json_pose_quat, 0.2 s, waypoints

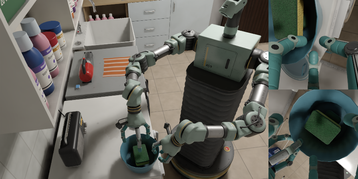R 697 -104 157, 30 29 -91, -58 -70 -42, 109, tips 0 -63 147, 54 32 147, -54 31 147. L 651 -10 84, 17 -42 -89, -97 9 -23, 24, tips 0 20 147, 18 -11 147, -17 -9 146. Camera 1115 270 976, -56 -50 -66, -63 78 -5
{"right": {"position": [0.697, -0.104, 0.157], "rotation": [0.193, -0.917, 0.337, -0.091], "gripper": 0.109, "thumb": [0.000, -0.063, 0.147], "index": [0.054, 0.032, 0.147], "middle": [-0.054, 0.031, 0.147]}, "left": {"position": [0.651, -0.010, 0.084], "rotation": [0.077, 0.636, -0.735, 0.221], "gripper": 0.024, "thumb": [0.000, 0.020, 0.147], "index": [0.018, -0.011, 0.147], "middle": [-0.017, -0.009, 0.146]}}

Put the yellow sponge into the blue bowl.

{"right": {"position": [0.689, -0.163, 0.202], "rotation": [0.164, -0.914, 0.348, -0.133], "gripper": 0.111, "index": [0.055, 0.032, 0.147], "middle": [-0.055, 0.032, 0.147]}, "left": {"position": [0.650, -0.007, 0.107], "gripper": 0.041, "thumb": [0.000, 0.029, 0.147], "index": [0.025, -0.014, 0.147], "middle": [-0.024, -0.013, 0.147]}}
